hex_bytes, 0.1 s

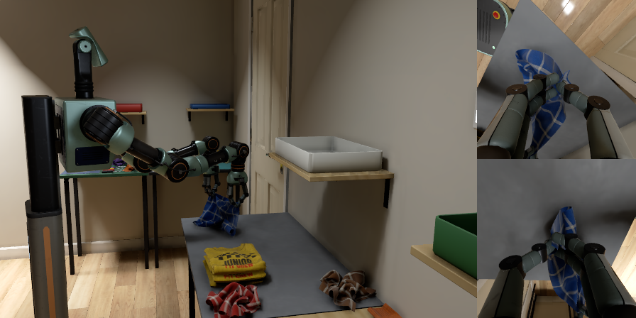R -5 516 1758, -3 100 4, -95 -2 -31, 0, tips 0 -10 145, 12 1 145, -12 1 147. L -122 517 1936, 3 100 -5, 66 2 75, 0, tips 0 8 146, 12 -4 146, -12 -5 147. Base. Camera 1413, 0 18 98, 100 -1 0

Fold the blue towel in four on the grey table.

80F7CC76D800800800FFF8008008008008008008008008007C783C7627E17FE80BFFF800800800800800800800800800800800800
